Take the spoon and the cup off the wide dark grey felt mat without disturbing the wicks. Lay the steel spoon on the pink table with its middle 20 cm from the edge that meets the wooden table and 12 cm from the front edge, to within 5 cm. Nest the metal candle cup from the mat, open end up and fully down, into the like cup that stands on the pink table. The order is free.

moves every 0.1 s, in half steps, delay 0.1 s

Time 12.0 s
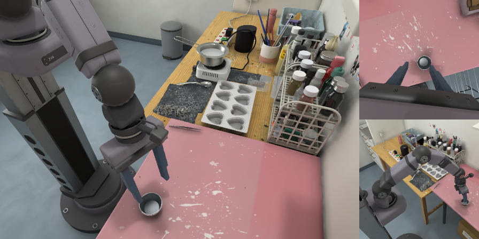C545 R482619320515598485430500429072e430496367

R526492607502486501500
R528498608502484501492
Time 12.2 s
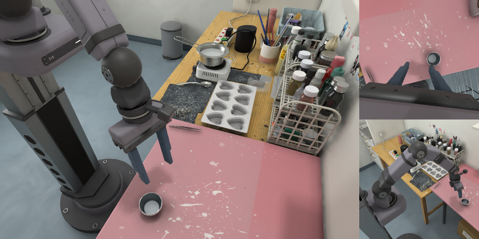C545 R485618332515598486434500425068e431492373

R528500608502482501500
R528500608502480501493
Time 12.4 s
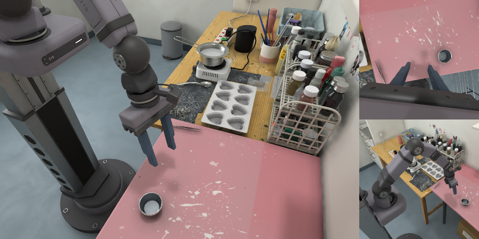C545 R488618343516598487439500421060e433490379

R525502609502480501500
R525502609502480501492
